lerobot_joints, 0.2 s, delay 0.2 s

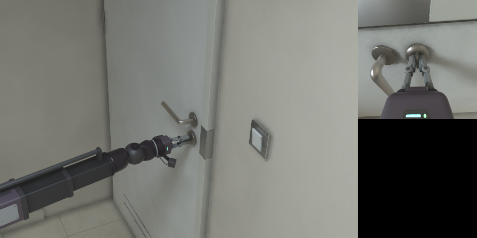R joints -53 130 125 -80 -8 -10, 630 726 1017, 70 71 -2, -2 -2 -100, 6. Torso joints 523. Camera 1056 -788 2200, -24 79 -57, 95 31 3
{"j1.pos": -53.0, "j2.pos": 130.1, "j3.pos": 124.6, "j4.pos": -80.0, "j5.pos": -7.6, "j6.pos": -9.8, "grip.pos": 8, "t1.pos": 523.0}

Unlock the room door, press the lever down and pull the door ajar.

{"j1.pos": -53.0, "j2.pos": 130.2, "j3.pos": 124.7, "j4.pos": -82.1, "j5.pos": -7.7, "j6.pos": -24.7, "grip.pos": 0, "t1.pos": 523.8}
